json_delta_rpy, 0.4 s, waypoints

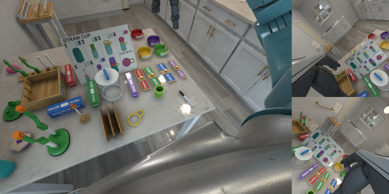R 436 -280 1387, 0 0 -100, 100 0 0, 96, tips 15 -12 123, 21 106 124, 4 106 125. L 516 25 1503, 0 0 -100, -100 0 0, 96, tips 15 12 123, 21 -106 124, 4 -106 125. Base. Camera 82 -34 1569, 51 -26 -82, -46 -89 0

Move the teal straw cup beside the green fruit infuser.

{"right": {"position": {"x": 7.3, "y": -7.0, "z": -52.9}, "rotation": {"roll": 0.0, "pitch": 0.0, "yaw": 8.9}, "thumb": {"thumb_x": 0.2, "thumb_y": 4.9, "thumb_z": 1.1}, "index": {"index_x": -0.1, "index_y": -5.0, "index_z": 1.1}, "middle": {"middle_x": 0.0, "middle_y": -4.5, "middle_z": 0.0}}, "left": {"position": {"x": -6.3, "y": 42.4, "z": -38.1}, "rotation": {"roll": 0.0, "pitch": -0.1, "yaw": -0.5}, "grip": 0.94, "thumb": {"thumb_x": 0.1, "thumb_y": -11.5, "thumb_z": 2.5}, "index": {"index_x": 0.0, "index_y": 8.1, "index_z": 2.4}, "middle": {"middle_x": 0.0, "middle_y": 5.5, "middle_z": 0.1}}, "base": {"forward": 0.0, "left": 0.1, "turn_left": 0.0}}
